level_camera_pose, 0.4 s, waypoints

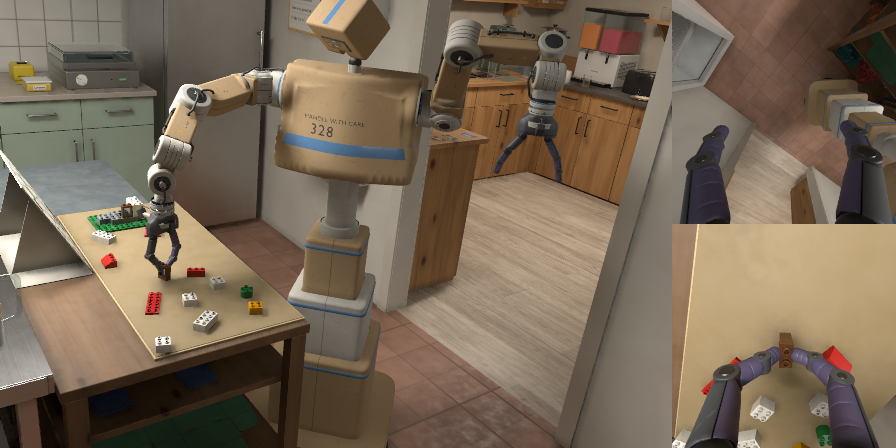R -378 775 1486, 1 100 0, 58 -1 81, 9, tips 0 -11 145, 0 15 145. L 515 448 1504, 0 100 0, -98 0 20, 126, tips 0 75 146, 0 -74 147. Base. Camera 831, 3 38 92, 100 -9 0
R405694621501600500558499581009t500500500i500500500 L629612626500600500402500520126t500500500i500500500 B500500500

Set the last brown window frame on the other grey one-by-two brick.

R397685634500600500584500554000t500528483i500459473
